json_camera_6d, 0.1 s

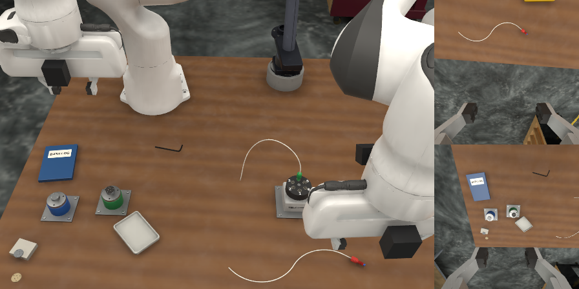R -254 -101 747, 0 68 73, 100 1 -1, 50. L 208 126 562, 0 68 73, 100 -3 3, 80. Camera 755, 0 -68 -73
{"right": {"position": [-0.254, -0.101, 0.747], "rotation": [0.020, -0.734, 0.679, 1.000, 0.014, -0.015], "gripper": 0.050}, "left": {"position": [0.208, 0.126, 0.562], "rotation": [-0.042, -0.729, 0.683, 0.999, -0.031, 0.028], "gripper": 0.080}}

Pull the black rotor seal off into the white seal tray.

{"right": {"position": [-0.244, -0.060, 0.770], "rotation": [0.116, -0.724, 0.681, 0.993, 0.083, -0.081], "gripper": 0.028}, "left": {"position": [0.208, 0.126, 0.562], "rotation": [-0.042, -0.730, 0.683, 0.999, -0.031, 0.028], "gripper": 0.080}}
